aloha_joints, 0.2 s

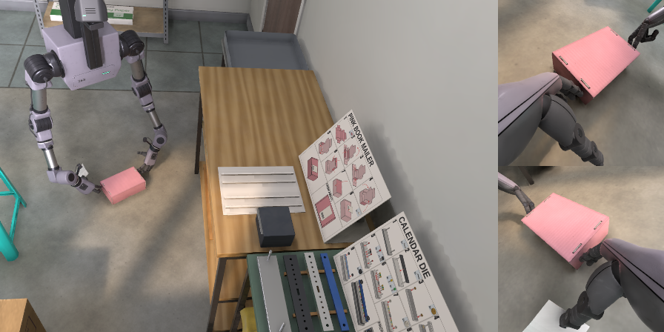R joints -15 7 45 -119 50 126, 117 -131 73, -61 39 -69, 78 43 -46, 96, tips 16 -8 123, 26 103 125, 5 106 125, -11 40 66, -27 38 59. L joints -14 11 43 -116 52 123, 120 173 73, -62 -37 -69, -77 44 46, 96, tips 15 12 123, 25 -100 125, 5 -106 125, -16 -107 122, -40 -102 103. Torso joints 19. Base. Camera 1719 -627 2039, -45 51 -73, 63 76 14
[-0.236, 0.196, 0.744, -2.026, 0.909, 2.144, 1.00, 0.015, 0.012, 0.123, 0.025, -0.100, 0.125, 0.005, -0.106, 0.125, -0.016, -0.107, 0.122, -0.040, -0.102, 0.103, -0.261, 0.130, 0.789, -2.083, 0.869, 2.198, 1.00, 0.016, -0.008, 0.123, 0.026, 0.103, 0.125, 0.005, 0.106, 0.125, -0.011, 0.040, 0.066, -0.027, 0.038, 0.059, 0.019, 0.000, 0.000, 0.000]

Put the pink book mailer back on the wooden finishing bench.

[-0.235, 0.188, 0.749, -2.032, 0.924, 2.141, 1.00, 0.015, 0.013, 0.123, 0.025, -0.104, 0.124, 0.005, -0.106, 0.125, -0.016, -0.107, 0.122, -0.040, -0.102, 0.104, -0.258, 0.121, 0.794, -2.098, 0.882, 2.203, 1.00, 0.015, -0.008, 0.123, 0.027, 0.115, 0.120, 0.005, 0.106, 0.125, -0.012, 0.040, 0.065, -0.027, 0.038, 0.059, 0.019, 0.000, 0.000, 0.000]
